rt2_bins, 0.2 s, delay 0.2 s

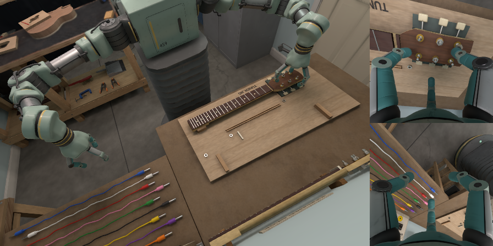R 420 -483 165, 0 0 -100, -36 93 0, 80, tips 0 -48 147, 42 24 147, -42 24 147. L 429 425 80, 0 0 -100, -65 76 0, 90, tips 0 53 147, 46 -27 147, -46 -26 146. Base. Camera 825 -177 739, -53 9 -84, 41 90 -16

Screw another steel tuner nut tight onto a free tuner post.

0 128 128 128 128 128 128 112 128 128 128 128 128 128 128 128 128 126 130 128 128 128 128 93 128 128 128 128 128 128 128 128 128 128 128 128
